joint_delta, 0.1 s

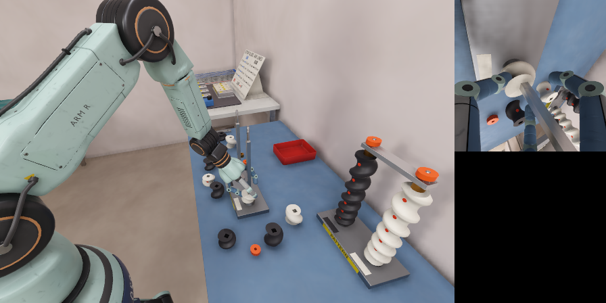R joints -22 42 112 -91 32 147, 502 84 81, 43 -35 -83, 63 -53 56, 61, tips 0 -38 147, 34 19 147, -33 19 146. Torso joints 269. Base. Camera 174 -351 619, 41 72 -56, 84 -53 -7

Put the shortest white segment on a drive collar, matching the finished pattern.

R500500500499500501499t500501500i500500500m501500500
